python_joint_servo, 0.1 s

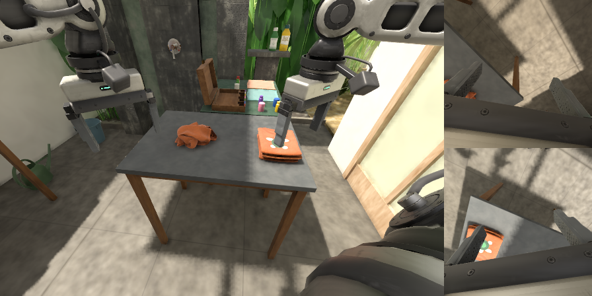R joints 11 112 6 123 117 -92 33, 299 -357 432, 0 0 -100, 0 100 0, 110. L joints 110 5 -92 70 -71 97 -114, 465 -26 442, 0 0 -100, 0 100 0, 110. Torso joints 437. Base. Head -31 38. Camera 114 -45 639, 67 -40 -62, -51 -86 0
right.servo_j([0.195, 1.952, 0.099, 2.153, 2.050, -1.607, 0.572])
right.gripper.move(0.110)
left.servo_j([1.922, 0.082, -1.600, 1.214, -1.241, 1.691, -1.994])
left.gripper.move(0.110)
torso.move(0.437)
base.move(0.000, 0.000, 0.000)
head.move(-0.541, 0.668)

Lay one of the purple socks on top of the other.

right.servo_j([0.190, 1.954, 0.103, 2.152, 2.051, -1.604, 0.572])
left.servo_j([1.922, 0.081, -1.600, 1.212, -1.241, 1.692, -1.996])
base.move(0.015, 0.001, 0.056)
